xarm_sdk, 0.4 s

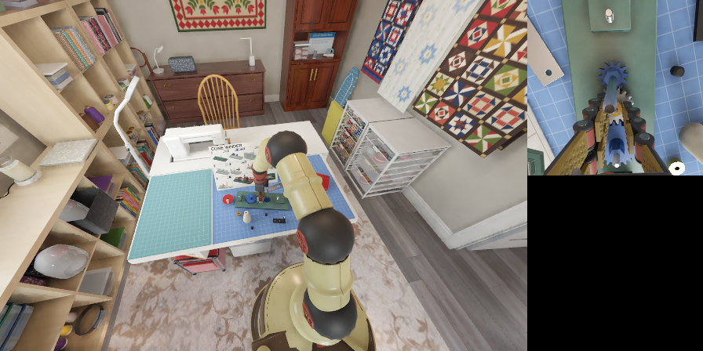R 633 22 59, 0 0 -100, -94 34 0, 17. Camera 54 170 988, 61 -18 -77, -28 -96 0
arm.set_servo_cartesian([633.2, 21.8, 58.5, -180.0, -0.2, -109.8])
arm.set_gripper_position(111)

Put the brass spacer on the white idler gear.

arm.set_servo_cartesian([632.7, 22.0, 54.2, -180.0, -0.3, -109.8])
arm.set_gripper_position(63)
